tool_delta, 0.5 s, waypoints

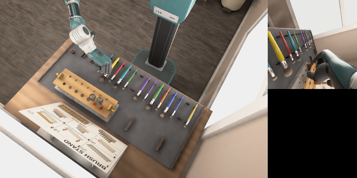R -99 956 464, -2 83 -56, 95 -16 -26, 12, tips 15 28 124, 15 66 126, 6 44 74, -10 40 66, -21 39 60. Base. Camera 1083, 5 92 38, 100 -6 0

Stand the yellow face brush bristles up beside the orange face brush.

R532486507506565524499t500500500i499500500m499500499r500500500l501500499 B500500500
